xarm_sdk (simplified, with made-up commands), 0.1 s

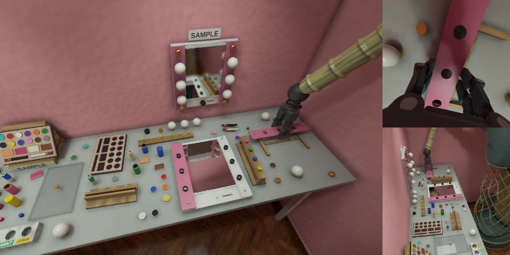R 620 -598 857, 0 0 -100, -96 27 0, 58. Camera 255 126 1541, 62 -32 -72, -46 -89 0
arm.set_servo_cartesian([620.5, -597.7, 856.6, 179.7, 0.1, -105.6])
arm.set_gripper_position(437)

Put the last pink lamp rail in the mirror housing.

arm.set_servo_cartesian([618.5, -593.5, 902.8, 179.7, 0.1, -106.1])
arm.set_gripper_position(362)
